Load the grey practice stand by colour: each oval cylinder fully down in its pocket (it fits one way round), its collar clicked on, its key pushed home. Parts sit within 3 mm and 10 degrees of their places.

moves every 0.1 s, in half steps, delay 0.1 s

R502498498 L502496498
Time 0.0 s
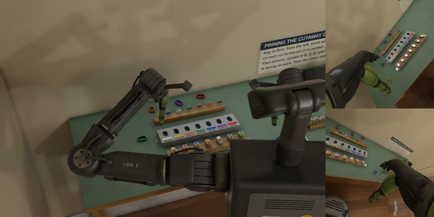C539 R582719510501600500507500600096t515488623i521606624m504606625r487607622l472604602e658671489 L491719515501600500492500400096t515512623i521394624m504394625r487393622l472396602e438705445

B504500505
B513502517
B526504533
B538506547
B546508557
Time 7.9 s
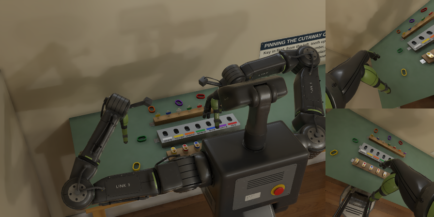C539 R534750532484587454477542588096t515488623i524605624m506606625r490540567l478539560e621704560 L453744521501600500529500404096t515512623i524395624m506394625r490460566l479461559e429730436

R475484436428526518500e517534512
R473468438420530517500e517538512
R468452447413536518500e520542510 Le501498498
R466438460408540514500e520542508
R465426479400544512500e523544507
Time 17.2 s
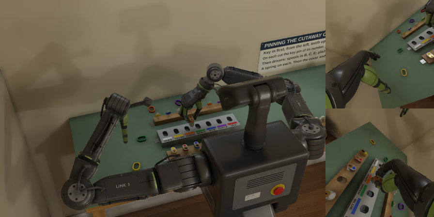C539 R516776572501600499405500469014t515533623i524562625m506563624r490542556l478542551e610743567 L453744521501600500529500404096t515512623i524395624m506394625r490460566l479461559e429730436

R491534516
R498536506
R500524500
hold
hold
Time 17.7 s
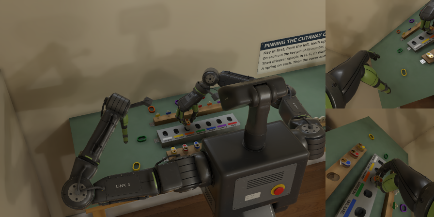C539 R514784575500600500405500470014t515533623i524562625m506563624r490543556l478542551e608747566 L453744521501600500529500404096t515512623i524395624m506394625r490460566l479461559e429730436

hold
hold
R502500501498496499500
R500504500498494499500
R499508498498496499500
R501508496
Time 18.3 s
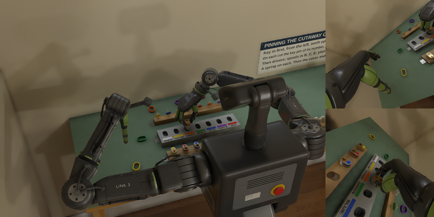C539 R513785575501600499406500467014t515533623i524562625m506563624r490543556l478542551e607748566 L453744521501600500529500404096t515512623i524395624m506394625r490460566l479461559e429730436

R502508499
R502506501
hold
hold
R504502499
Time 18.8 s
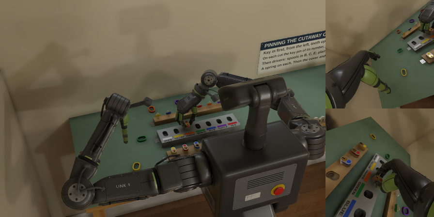C539 R513786575501600499406500467014t515533623i524562625m506563624r490543556l478542551e607749566 L453744521501600500529500404096t515512623i524395624m506394625r490460566l479461559e429730436

hold
Rt500510497i499495498m500495498
Rt500503499i500498499m500498499
Rt500499500i500501500m500501500
Rt500497500i500503500m500503500
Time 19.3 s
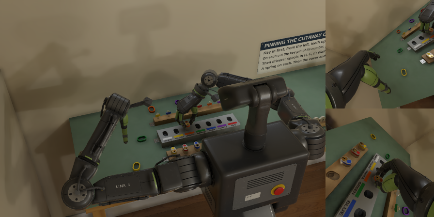C539 R513786575501600499406500467016t515532623i524563625m506563624r490543556l478542551e607749566 L453744521501600500529500404096t515512623i524395624m506394625r490460566l479461559e429730436

R502502499
hold
R502496499t500499500r500499502l500499501
R502486499t500498501r500499504l501498503e501486502
R502476499502504501500t500497501i500501501m500501501l501498506
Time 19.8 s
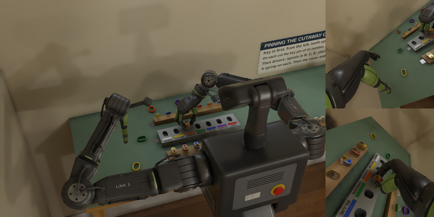C539 R513786575501600498406500467021t515529624i524566625m506566624r490542558l478541552e607748566 L453744521501600500529500404096t515512623i524395624m506394625r490460566l479461559e429730436

R501472498502506501500r500499506l500500504
R501476496502504501500l500500502
R502484499r500499505l500500502
Rr500500502
Rr500500502
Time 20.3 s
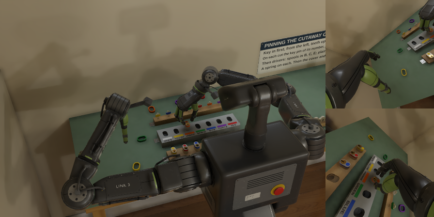C539 R513781575501600500405501470024t515527624i524567626m506567625r490540565l478540558e608745566 L453744521501600500529500404096t515512623i524395624m506394625r490460566l479461559e429730436

Rt500505500i500494500m500495500l501499502
hold
Rt500505500i500493500m500495500
Rt500504500i500494500m500495500
Rt500504500m500495500
Rt500504500m500496500
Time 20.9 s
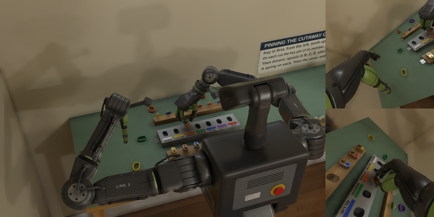C539 R513781575501600500405501470010t515534624i524558626m506560626r490540566l479539560e608745566 L453744521501600500529500404096t515512623i524395624m506394625r490460566l479461559e429730436

Rt501511497i499494498m500495498r500500499l500500499
Rt500502500i500500499m500499500r501500500l501500500
Ri500501500r501500500l501500500
R502506499499500502500r500500501l500500501
R502514499499500504500r499500500
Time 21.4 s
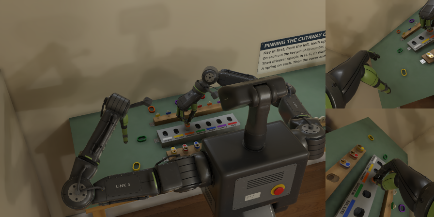C539 R513782575501600500405500470003t515538624i524556625m506556625r491540566l479539559e608746566 L453744521501600500529500404096t515512623i524395624m506394625r490460566l479461559e429730436

R504518499498502506500
R504520499498502506500
R506526500499500504500m501501501
R506530500499500504500
R504534499497500503500
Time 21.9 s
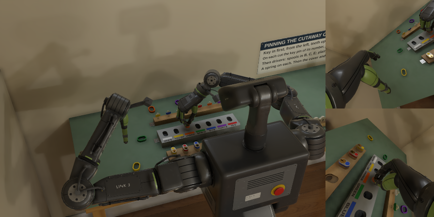C539 R513785575495600499405495470003t515538624i524556625m506555625r490540566l478539560e611750566 L453744520501600500529500404096t515512623i524395624m506394625r490460566l479461559e429730436

R504536499497500503500
R504536499497500503500
R504538499499500504500t499499500m500503502
R504540501
hold
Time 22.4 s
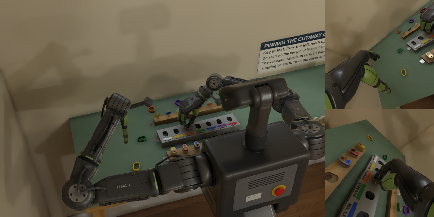C539 R513787574489599498405489471003t515538624i523556625m506555624r490540566l478539560e613753565 L453743520501600501529500404096t515512623i524395624m506394625r490460566l479461559e429730436

Rm500503502
Ri500499500m500502502
R504536501t500502500i500498500m500501501l500500499
R502518501t500498500i500502500m500504501
R502496499497498495500t500492501i500508500m500509501
R503468490500500487500t500487501i501513500m500513501l501500500
R505444476503500482500t500487501i500511500m500511501e484444510
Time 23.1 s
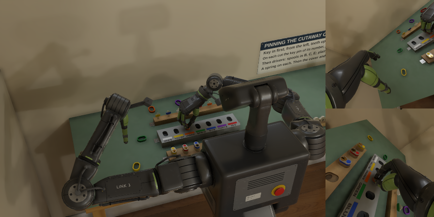C539 R514787574492600497405492470011t515534624i524560625m506561625r490540566l478539559e611750566 L453744521501600500529500404096t515512623i524395624m506394625r490460566l479461559e429730436

R517446444504500487500t500493500m500506500
R527464416
R533480405501500498500
R530488409
R522504427
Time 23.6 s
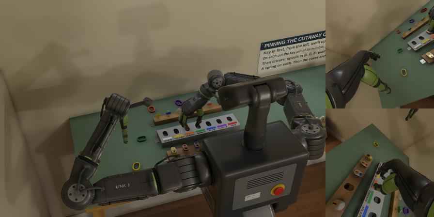C539 R519777556501600500405501470029t515525624i523569625m506569625r490540566l479539559e617744566 L453744521501600500529500404096t515512623i524395624m506394625r490460566l479461559e429730436

R516518448e515506498
R512532468e511512497
R507538485e507518496
R504526495
R502508499
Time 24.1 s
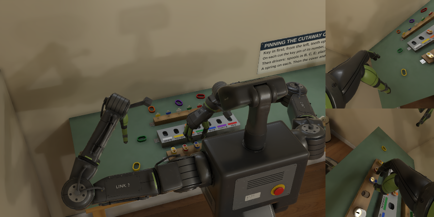C539 R522784546501600500405501470029t515525624i523569625m506569625r490540566l479539559e619747566 L453744521501600500529500404096t515512623i524395624m506394625r490460566l479461559e429730436

hold
hold
R502510499
R502522501
R502528501499498502500
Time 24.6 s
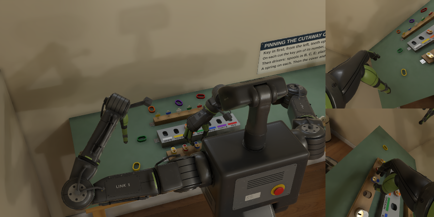C539 R522787546501600499405501470029t515525624i523569625m506569625r490540566l479539559e620748565 L453744521501600500529500404096t515512623i524395624m506394625r490460566l479461559e429730436

R502524499
R501514498502500501500
hold
hold
R502500499t500506500i500494500m500495500
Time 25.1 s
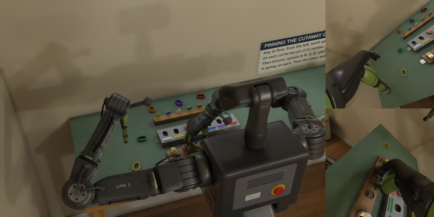C539 R522790546500600500405500470029t515525624i523569625m506568625r490540566l479539559e620750565 L453744521501600500529500404096t515512623i524395624m506394625r490460566l479461559e429730436

Rt500502500i500498500m500500501
Rt500508498i500497499m500497499r500500499l500500499
Rt501513497i499494499m500494498r500500497l500500498
Rt500503500i500496500m500495500r501500500l500500501
Rt500495502i500502501m500501501r500500501
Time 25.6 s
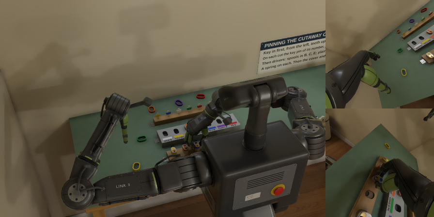C539 R522790546500600500405500470017t515532624i523563625m506564625r490540565l479539559e620750565 L453744521501600500529500404096t515512623i524395624m506394625r490460566l479461559e429730436

Rt500502499i500500499m500499499r500500501l500500501
Rt501510497i499496499m500496498r500500497l501500497
Rt501517495i499491498m499491497l501500497
Rr500500497
Rr500500497l501501497
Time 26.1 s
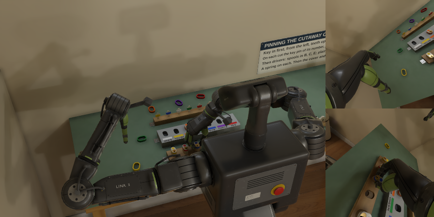C539 R522791546500600500405500470014t515533624i523563625m506563625r490540563l479539557e620750565 L453744521501600500529500404096t515512623i524395624m506394625r490460566l479461559e429730436

hold
Rr500500497
R502492499r500500497l500500498
R502468499
R501442502
